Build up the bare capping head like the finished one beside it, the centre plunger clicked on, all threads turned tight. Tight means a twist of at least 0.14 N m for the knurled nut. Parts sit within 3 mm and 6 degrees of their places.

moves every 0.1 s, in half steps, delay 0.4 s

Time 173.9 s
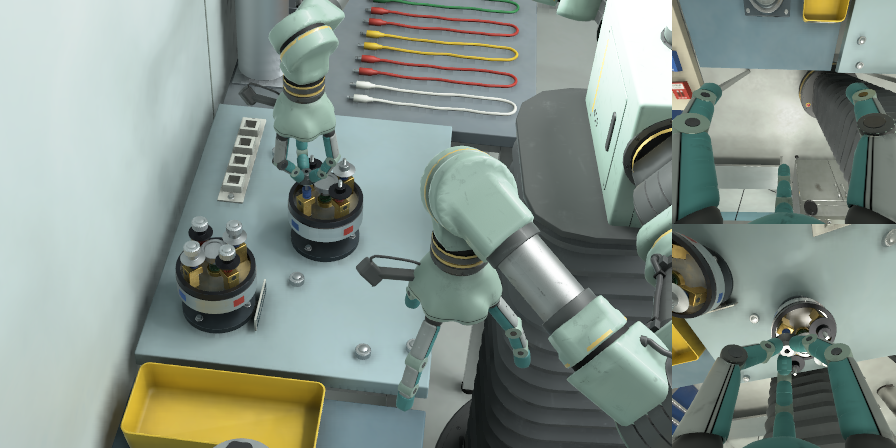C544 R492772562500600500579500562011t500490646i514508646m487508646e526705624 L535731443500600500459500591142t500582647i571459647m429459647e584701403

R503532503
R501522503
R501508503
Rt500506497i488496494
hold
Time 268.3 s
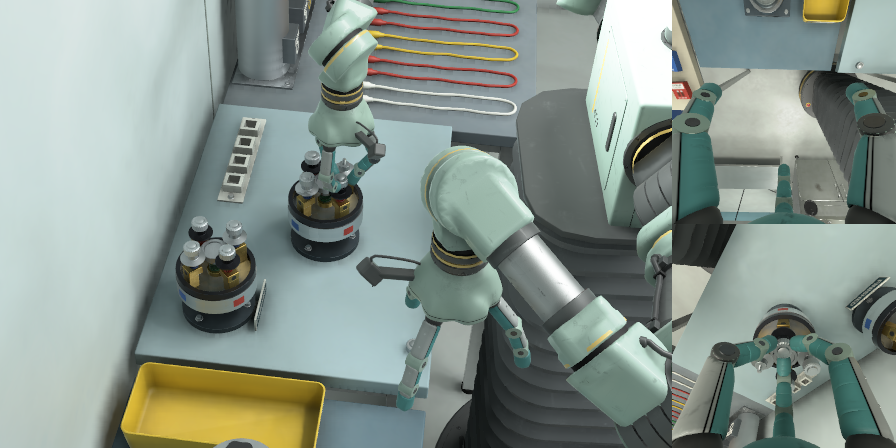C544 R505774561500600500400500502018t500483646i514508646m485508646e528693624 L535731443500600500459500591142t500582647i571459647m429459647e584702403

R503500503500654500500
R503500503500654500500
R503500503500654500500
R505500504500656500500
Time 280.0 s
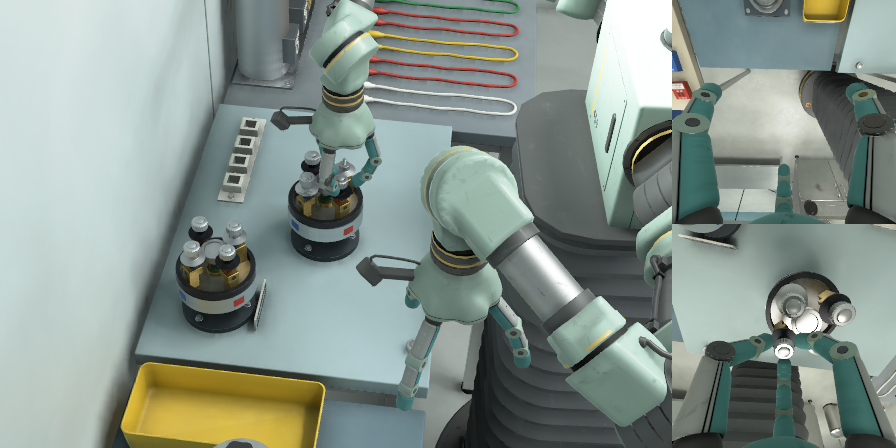C544 R506775561500600500536500593028t500478646i519511647m481511646e527700626 L535731443500600500459500591142t500582647i571459647m429459647e583702403

R501496503500348500500
R502496501500348500500
R504498501500348500500
R504498501498350499500
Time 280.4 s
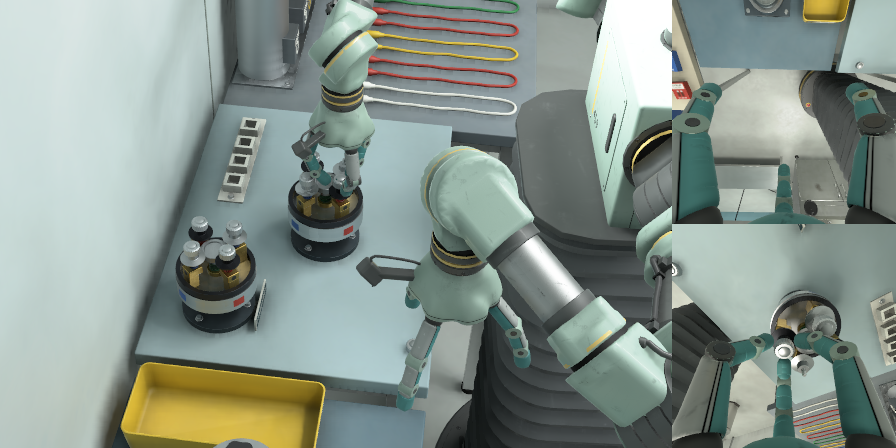C544 R506774561500600500455500589028t500478646i519511647m481511646e528697625 L535731443500600500459500591142t500582647i571459647m429459647e583702403

R503498503500374500500
R501496503500418500500
hold
hold
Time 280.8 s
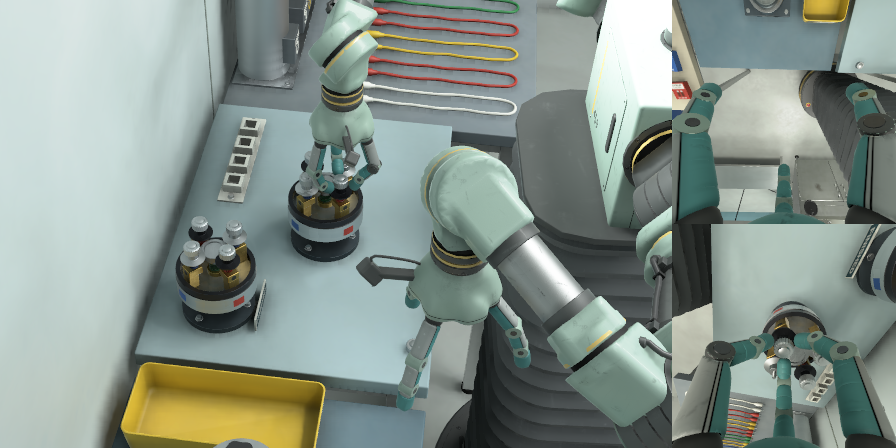C544 R505774561500600500403500525028t500478646i519511647m481511646e528694624 L535731443500600500459500591142t500582647i571459647m429459647e583702403

hold
hold
Rt500504500i496498500m503498500
R503498503500502500500i495497500m504498500
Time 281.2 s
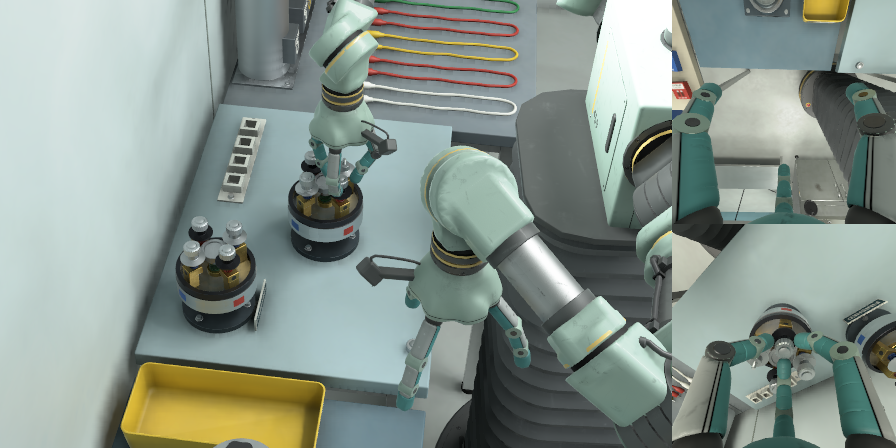C544 R505774561500600500405500470028t500478646i519511647m481511646e528692623 L535731443500600500459500591142t500582647i571459647m429459647e583702403

R503498503500504500500t500504500m504498500
R504498501500514500500t500505500i495497499m504498500
R502498501500554500500t500502499i496498498m503498499
R502498501500596500500t500506497i490494495m509494496
R501500503499632502500t500511494i484491491m515491491
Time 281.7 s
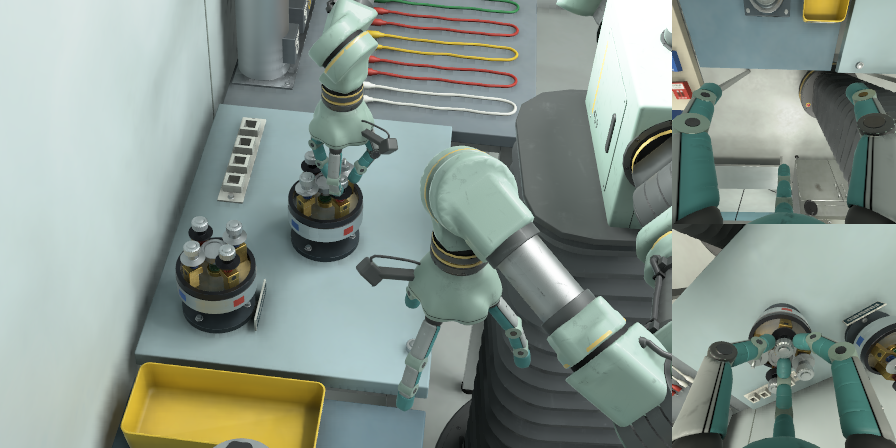C544 R505774561500600500405500469025t500480646i518510647m482511646e528692623 L535731443500600500459500591142t500582647i571459647m429459647e583702403

R503498503499646502500t500510495i485493492m513491492
R503498503499650502500t500508496i488496494m510493494
R504498501500650500500t500509496i486495493m510492494
R502498501500652500500t500510495i484494492m512491493
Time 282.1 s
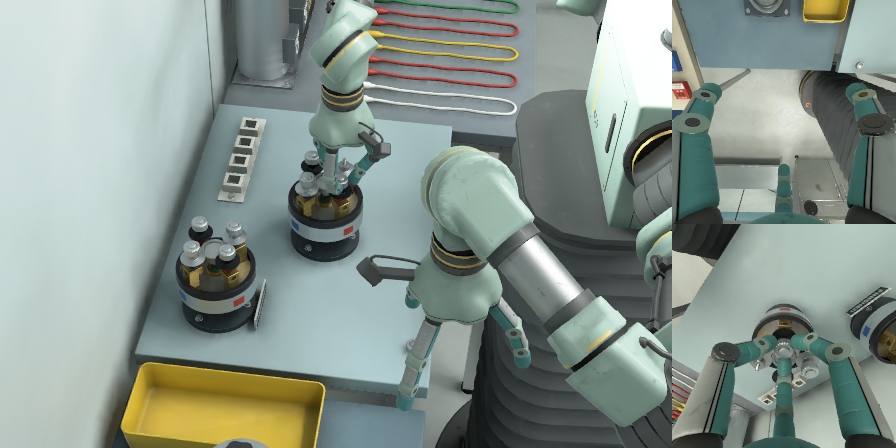C544 R505774561501600501400501492020t500482646i516508647m484510647e528693623 L535731443500600500459500591142t500582647i571459647m429459647e583702403

R502498501500652500500t500511495i483493491m514489492
R502498501500652500500
R504498501500650500500
R503496503500650500500i483494491
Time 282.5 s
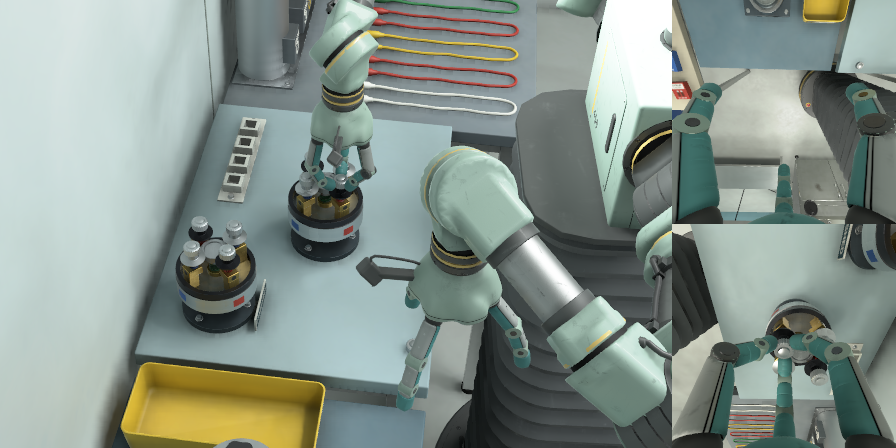C544 R505774561500600500426500567018t500483646i515507646m485510646e528695625 L535731443500600500459500591142t500582647i571459647m429459647e583702403

R503496503500652500500e496532507
R503498503500652500500
R504498501500652500500
R504498501500652500500
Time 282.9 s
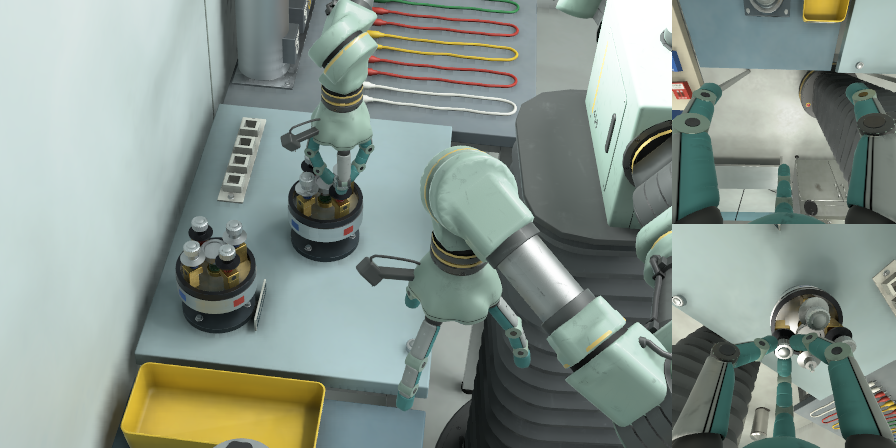C544 R505774561500600500500500600018t500483646i515507646m485509646e527698626 L535731443500600500459500591142t500582647i571459647m429459647e583702403

R502498501500652500500
R502498501502652501500
R502498501502650501500
R504498501500650500500
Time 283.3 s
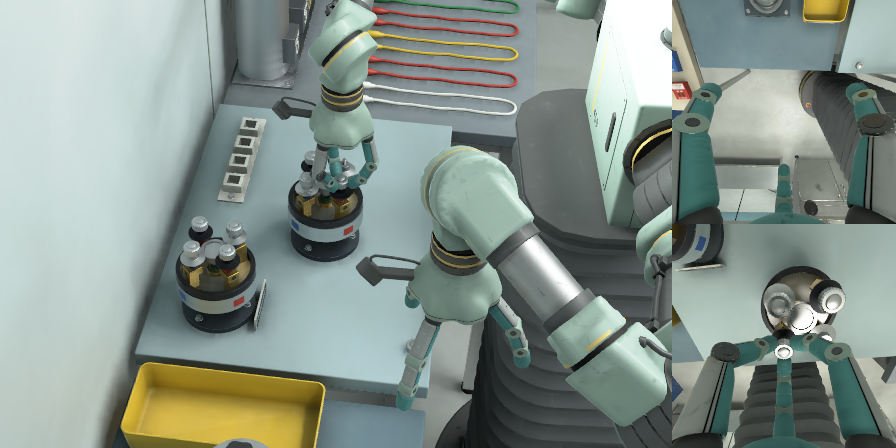C544 R505774561500600500575500567018t500483646i515508646m485509646e527703627 L535731443500600500459500591142t500582647i571459647m429459647e584702403

R504498501500650500500
R503498503500652500500
R501498503500652500500
R501498503500652500500
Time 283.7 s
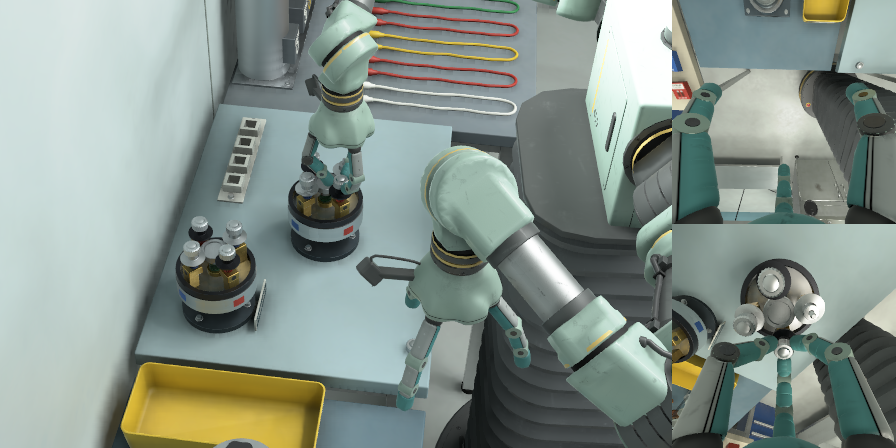C544 R505774561500600500599500489018t500483646i515508646m485509646e527708628 L535731443500600500459500591142t500582647i571459647m429459647e584702403

R502498501500652500500
R502498501500652500500
R502498501500644500500m514489491
R501498503500604500500
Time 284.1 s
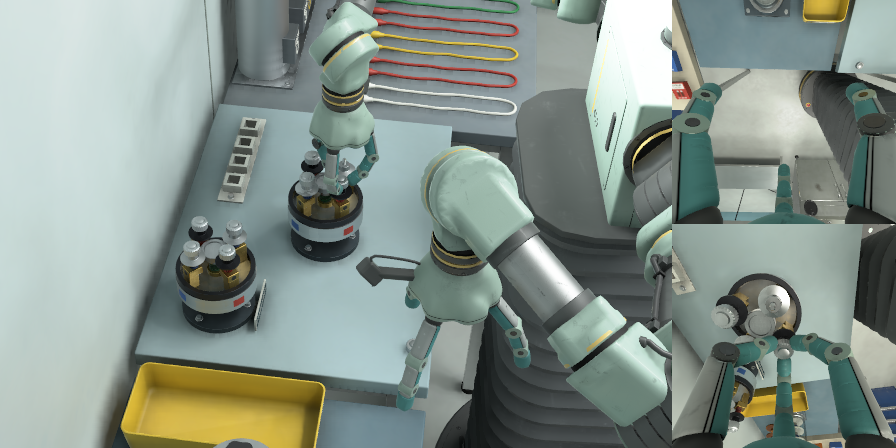C544 R506774561500600500558500419018t500483646i515508646m485509646e526713628 L535731443500600500459500591142t500582647i571459647m429459647e584702403

R503498503500558500500
Rt500507497i488497495m509492494
hold
hold
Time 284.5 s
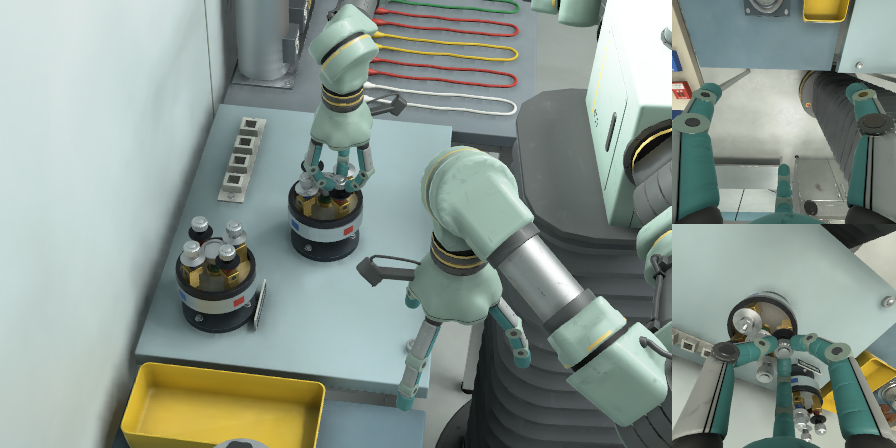C544 R505775561500600500488500401018t500483646i515508646m485509646e526719628 L535731443500600500459500591142t500582647i571459647m429459647e584702403

Rm510492494
Rt500504499i494498498m505496498
Rt500499500i500499500m501500500
R502498501500474500500t500498500i501501500m499501500
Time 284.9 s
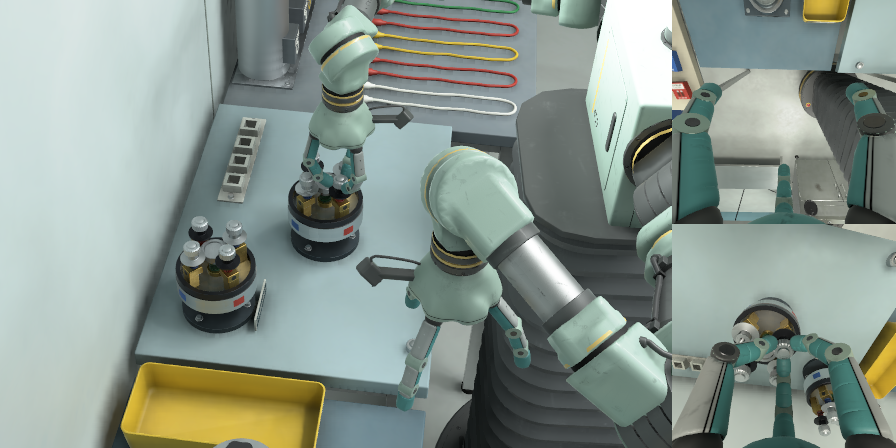C544 R506775561500600500454500411018t500483646i514508646m484509646e526721628 L535731443500600500459500591142t500582647i571459647m429459647e584702403

R502498501500428500500t500497500i502501500m498501500
R502498501500384500500i502502500m498501500
R501498503500360500500
R501496503500352500500i502501500
R501496503498350499500t500499500i502501500
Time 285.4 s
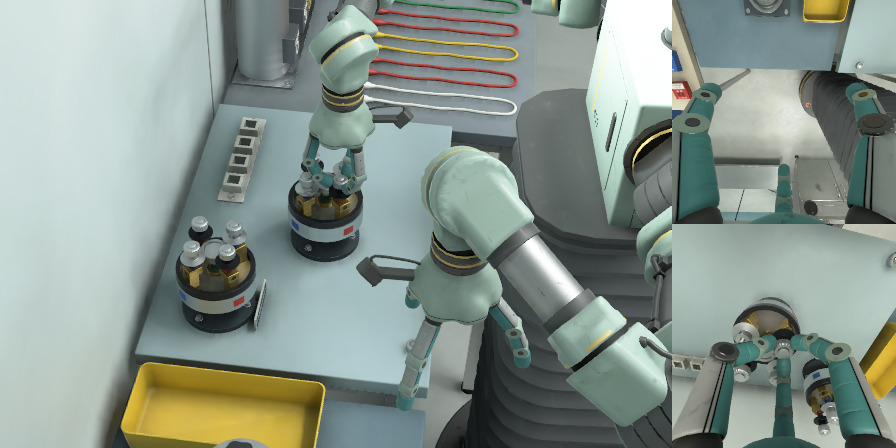C544 R506775561500600500456500410021t500481646i516509647m483509646e526721628 L535731443500600500459500591142t500582647i571459647m429459647e584702403

R502496501498348499500
R502498501498348499500t500499500m499501500
R504498501499348502500t500499500
R504498501499348502500
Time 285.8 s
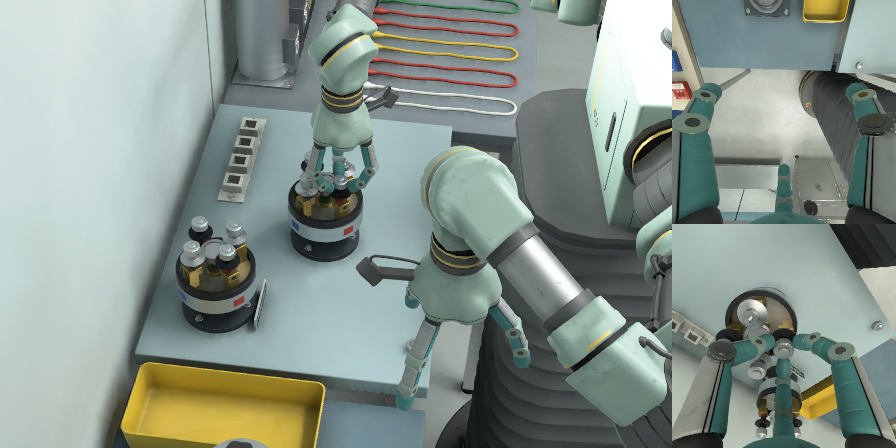C544 R505775561500600500523500403026t500479646i517510647m481510646e526716628 L535731443500600500459500591142t500582647i571459647m429459647e584702403

R504496501499348502500
R501498503500348500500
R501496503500348500500
R501498503500348500500
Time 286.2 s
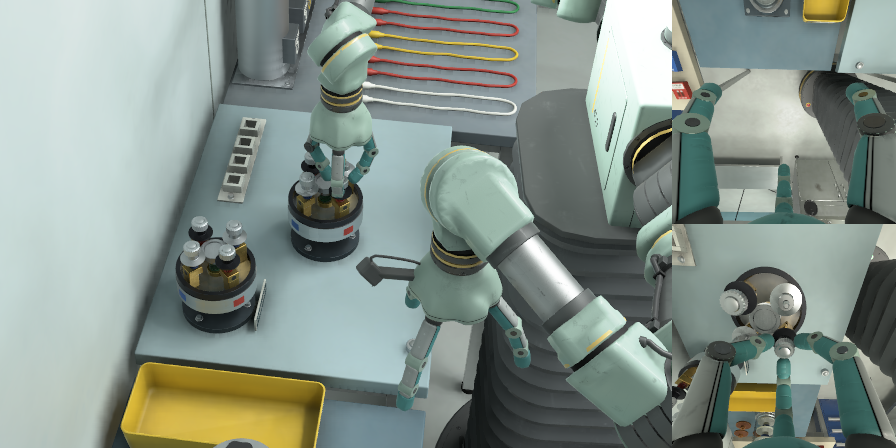C544 R505775561501600500588500452028t500478646i519511647m481511647e526710628 L535731443500600500459500591142t500582647i571459647m429459647e584702403

R501496503500348500500
R503498503500348500500
R503498503500348500500
R504498501498348499500
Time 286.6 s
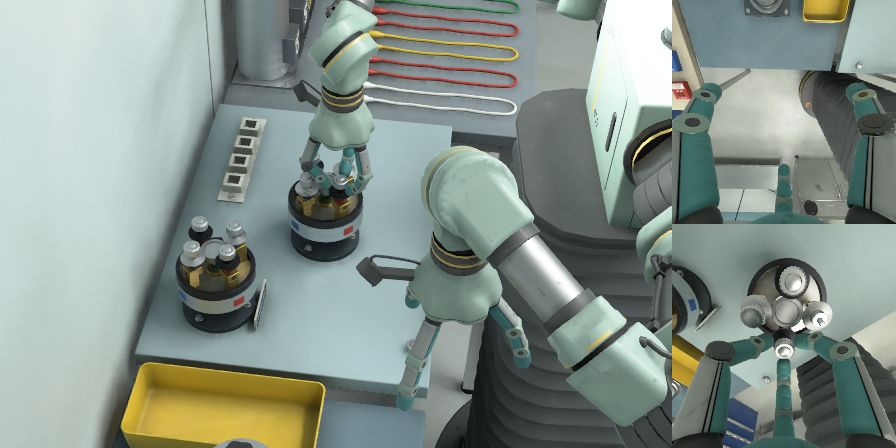C544 R505775561500600500594500534029t500478646i519511647m480511647e527704627 L535731443500600500459500591142t500582647i571459647m429459647e584702403

R502496501498348499500
R502498501498348499500
R501498503500348500500
R503498503500348500500
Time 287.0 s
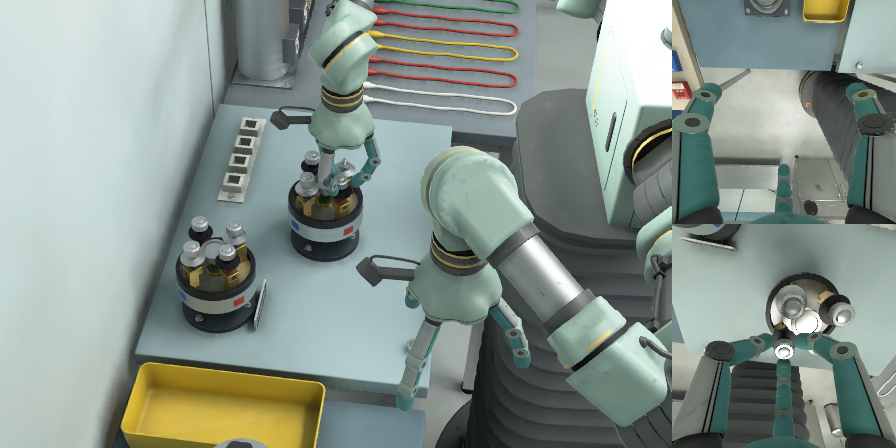C544 R505775561500600500537500593029t500478646i519511647m480511647e527700626 L535731443500600500459500591142t500582647i571459647m429459647e584702403

R503498503500348500500
R503496503500348500500
R502496501497348501500
R502498501498348499500
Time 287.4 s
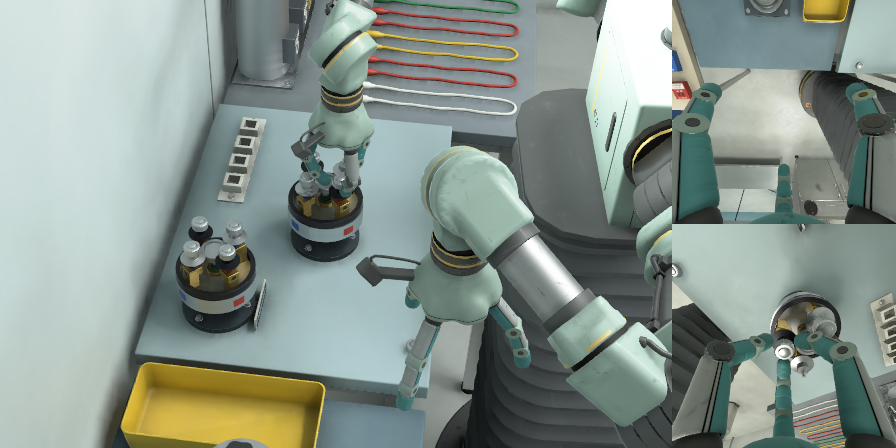C544 R505774561500600500464500593029t500478646i519511647m480511647e528696625 L535731443500600500459500591142t500582647i571459647m429459647e584702403

R501498503500372500500
R501498503500418500500
hold
hold
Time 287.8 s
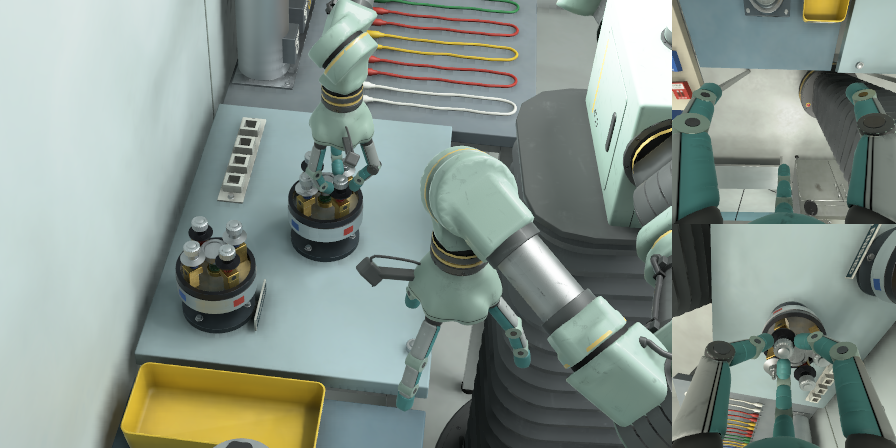C544 R505774561500600500403500525029t500478646i519511647m480511647e528693624 L535731443500600500459500591142t500582647i571459647m429459647e584702403

hold
hold
Rt500503500i496497500m504498500
Rt500504500i495497500
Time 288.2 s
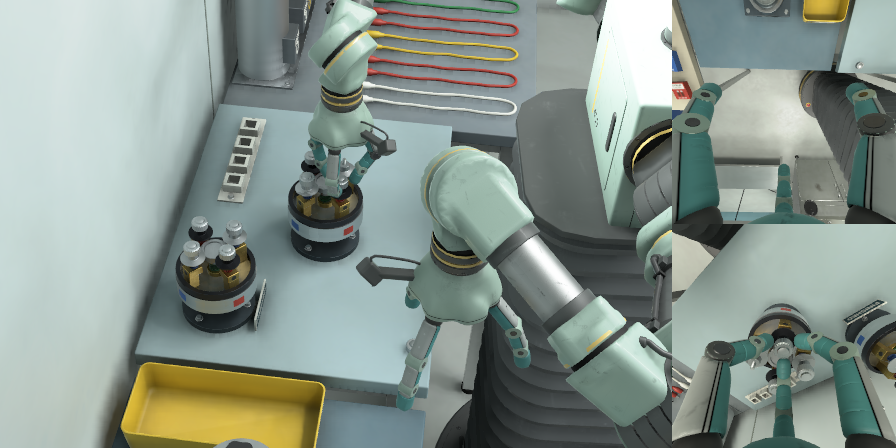C544 R505774561500600500404500471029t500478646i519511647m480511647e528692623 L535731443500600500459500591142t500582647i571459647m429459647e584702403

R504498501500504500500t500504500m504498500
R504498501500514500500t500504500i495497500m505498500
R504498501500552500500t500501500i498499499m501500500
R503498503500596500500t500505498i492495496m507496497
R503498503500630500500t500510495i486492492m513492492
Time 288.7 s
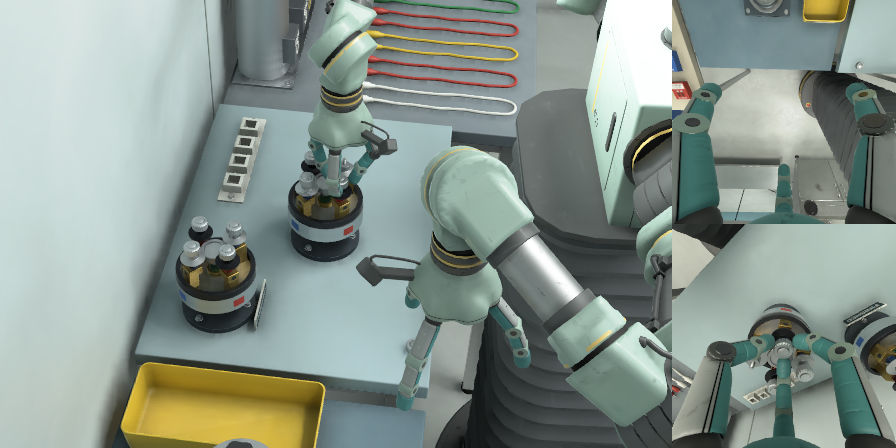C544 R505775561500600500405500469024t500480646i517510647m482510647e528692623 L535731443500600500459500591142t500582647i571459647m429459647e584702403

R503498503500646500500t500513494i482491490m516488490
R503498503500650500500t500512494i483492490
R503496503500652500500i483493491m514488491
R504496501500652500500
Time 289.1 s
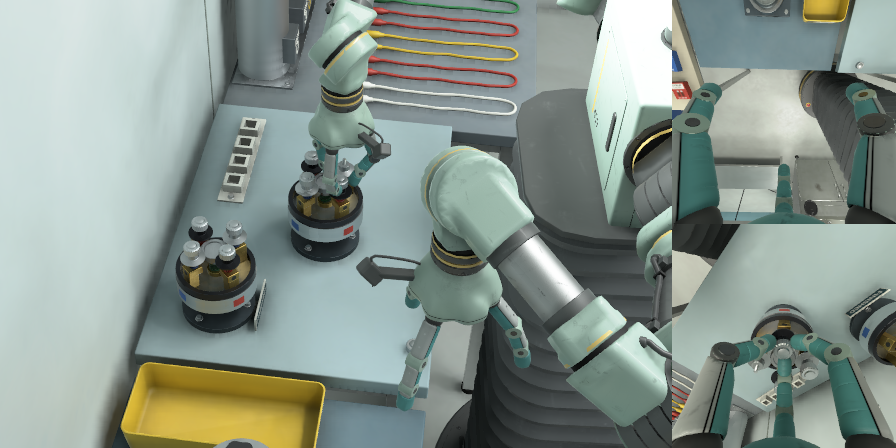C544 R505775561500600500400500491021t500481647i515508647m484510647e528692623 L535731443500600500459500591142t500582647i571459647m429459647e584702403

R504496501502652501500i484494491e494528504
R504498501502652501500
R504498501500652500500
R502498501500652500500
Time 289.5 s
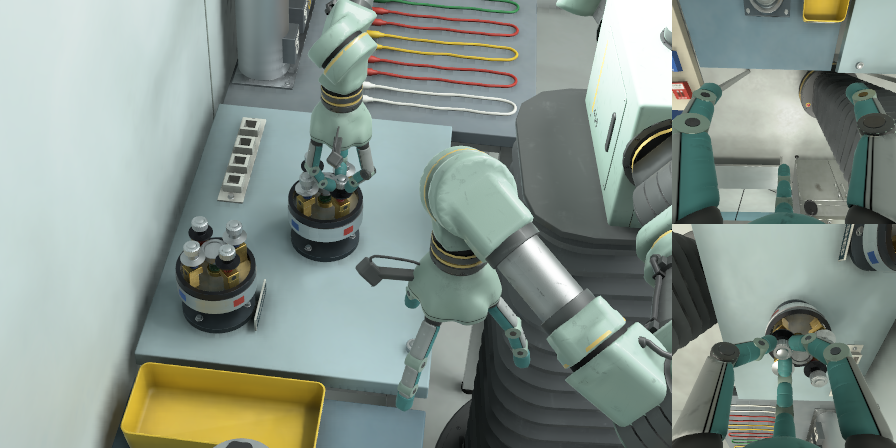C544 R505775561501600500425501566018t500482646i514507646m485510646e528695625 L535731443500600500459500591142t500582647i571459647m429459647e584702403

R503498503500650500500
R501498503500650500500i485494492m514487491
R503498503500650500500
R502496501500652500500
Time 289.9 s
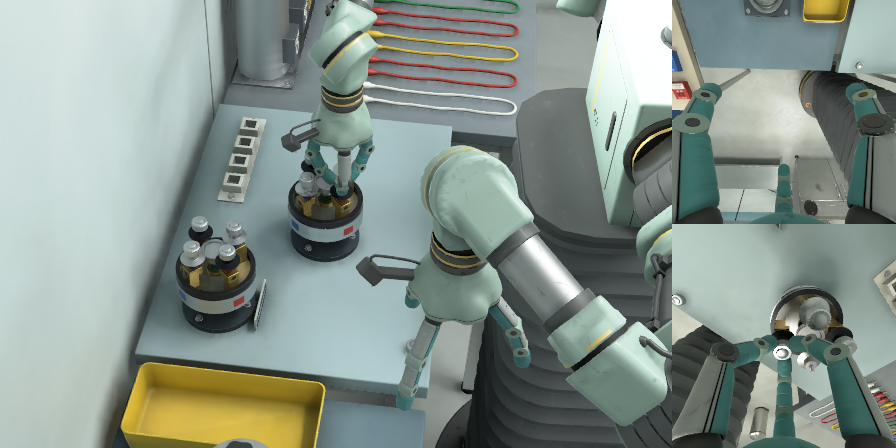C544 R505775561500600500500500600018t500482646i513507646m485510646e527699626 L535731443500600500459500591142t500582647i571459647m429459647e584701403

R504498501500652500500
R502498501502652501500
R502498501502652501500
R502496501500652500500
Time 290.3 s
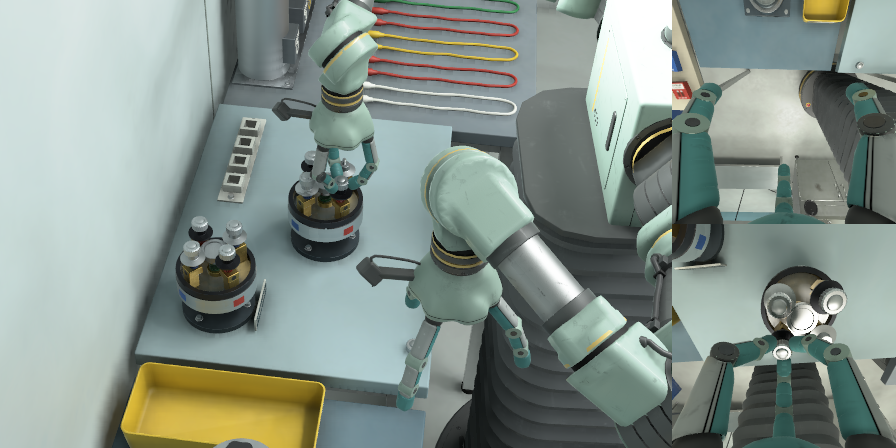C544 R505775561500600500574500567018t500482646i513508646m484509646e527703627 L535731443500600500459500591142t500582647i571459647m429459647e584701403

R502498501500652500500
R501498503500650500500
R503498503500650500500
R503496503500650500500
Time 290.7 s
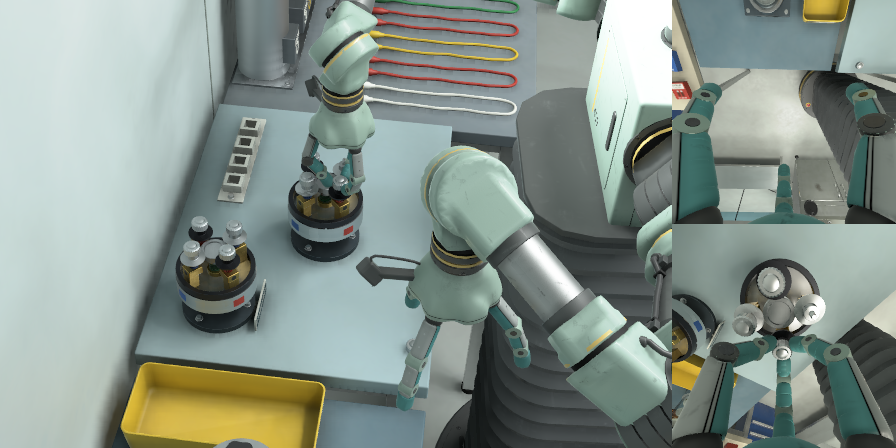C544 R505775561500600500599500490018t500482646i513508646m484509646e527708628 L535731443500600500459500591142t500582647i571459647m429459647e584701403

R504498501500652500500
R502498501500652500500
R502498501500644500500
R501496503500604500500
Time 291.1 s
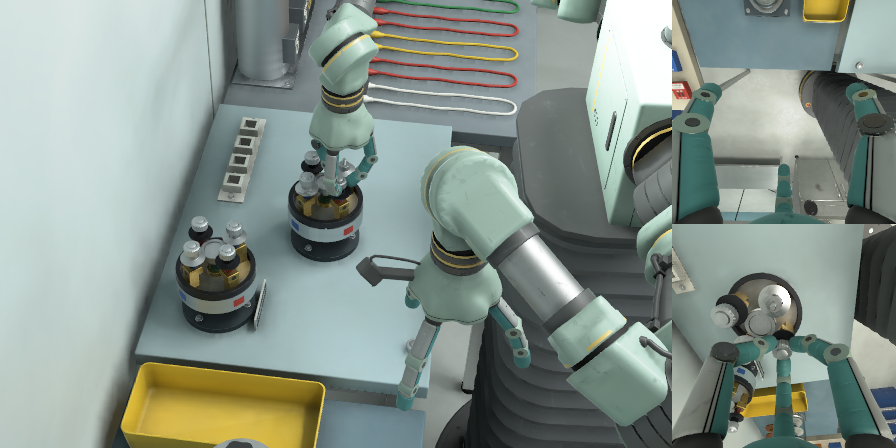C544 R505775561500600500559500419018t500482646i513508646m484509646e526713628 L535731443500600500459500591142t500582647i571459647m429459647e584701403

R503496503500560500500
hold
Rt500513494i486494493m515487490
hold
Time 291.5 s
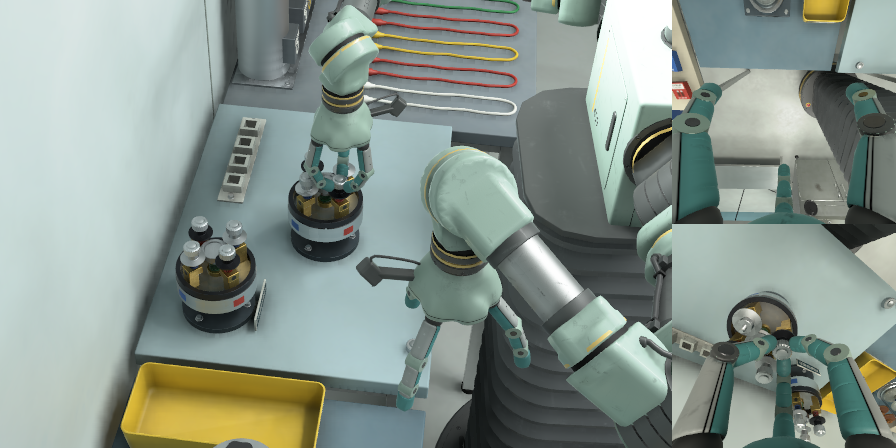C544 R505775561500600500479500402018t500482646i513508646m484509646e526720628 L535731443500600500459500591142t500582647i571459647m429459647e584701403

hold
R502496501500498500500t500506497i493497497m508493496
R501498503500490500500t500500499i500499500m501500500
R501498503500450500500t500498500i501501500m499501500
